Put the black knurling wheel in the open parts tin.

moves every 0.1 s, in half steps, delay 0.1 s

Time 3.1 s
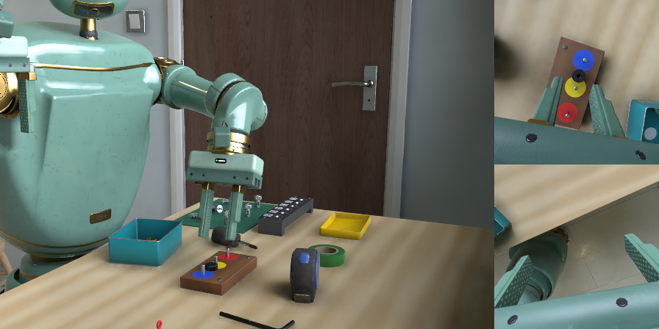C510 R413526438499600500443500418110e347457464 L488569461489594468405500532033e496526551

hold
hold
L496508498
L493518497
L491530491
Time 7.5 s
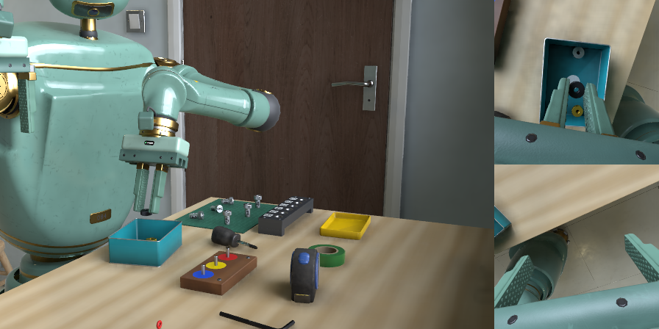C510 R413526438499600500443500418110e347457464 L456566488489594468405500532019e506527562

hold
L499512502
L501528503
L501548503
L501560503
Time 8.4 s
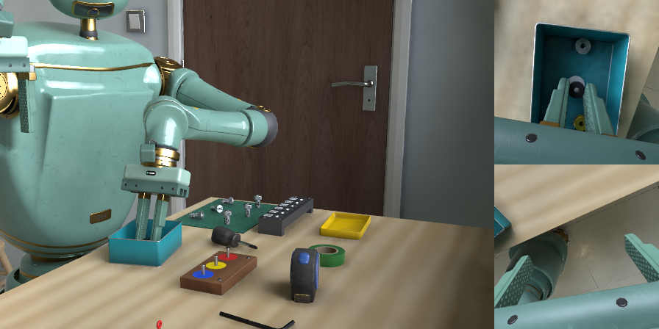C510 R413526438499600500443500418110e347457464 L456582488489594468405500532019e505538565

hold
hold
hold
L499498502500500500512
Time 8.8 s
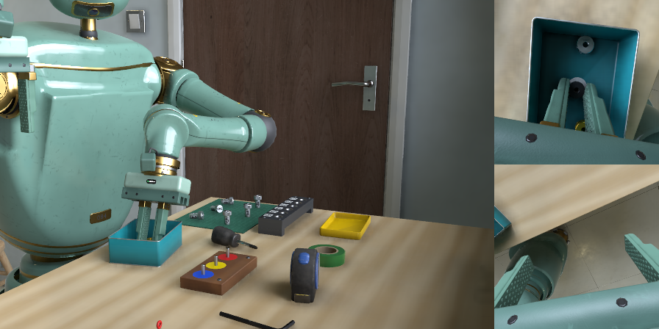C510 R413526438499600500443500418110e347457464 L456583488489594468405500532019e505539565

hold
hold
hold
L498494499
L497484501
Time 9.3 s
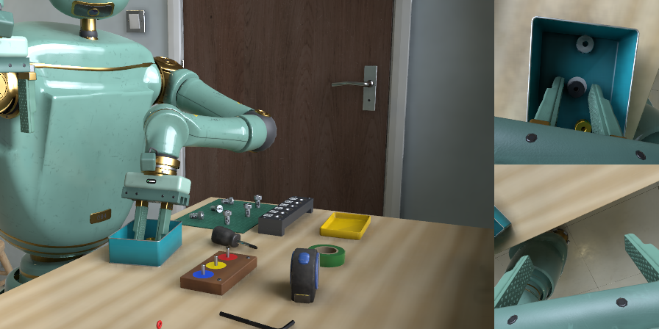C510 R413526438499600500443500418110e347457464 L456583488489594468405500532031e505539565

L499464502
L500442500
L500426500
L499418502e506448487
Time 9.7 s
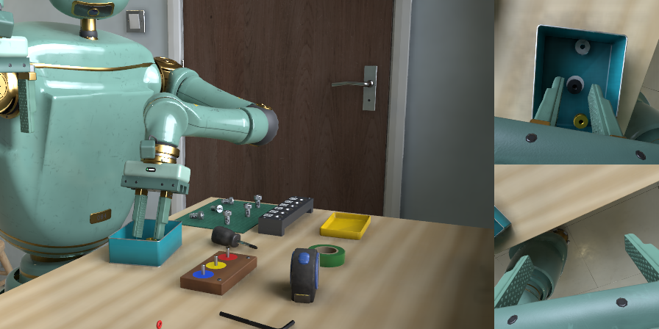C510 R413526438499600500443499418110e347457464 L456574488489594467405500532031e506531563

L499420502
L497434501
L497452501
L499468502
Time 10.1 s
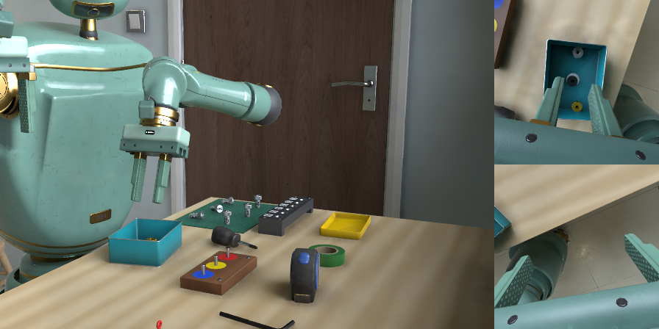C510 R413526438499600500443499418110e347457464 L456559488489594467405500532031e507521561

L499482502
L500492500
hold
hold
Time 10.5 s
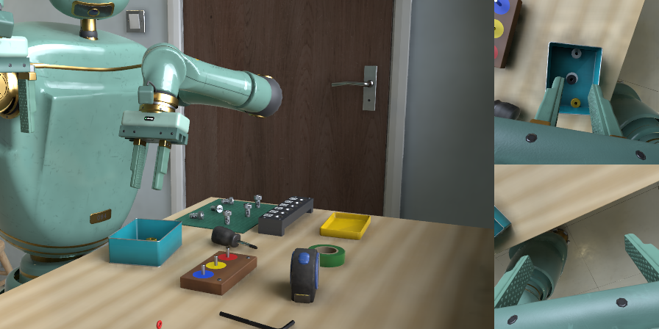C510 R413526438499600500443499418110e347457464 L456556488489594468405500532031e507519561

hold
hold
hold
hold
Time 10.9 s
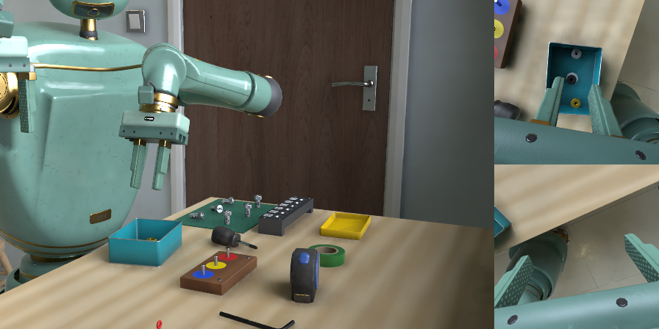C510 R413526438499600500443500418110e347457464 L456556488489594468405500532031e507519561

hold
hold
hold
hold
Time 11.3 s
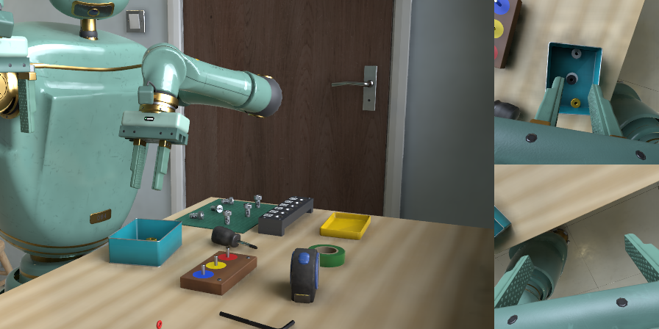C510 R413526438499600500443500418110e347457464 L456556488489594468405500532031e507519561

done
